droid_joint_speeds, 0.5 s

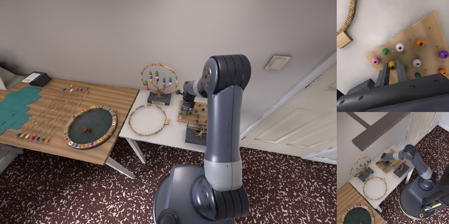R joints -18 48 84 0 48 122, 517 147 45, -1 0 -100, 97 -25 -1, 19. Torso joints 498. Base. Camera 14 169 714, 58 12 -81, 20 -98 0

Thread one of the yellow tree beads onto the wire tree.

[0.26, -0.51, 0.27, 0.00, 0.24, -0.26, 0.92, 0.000, 0.000, 0.000, 0.000]
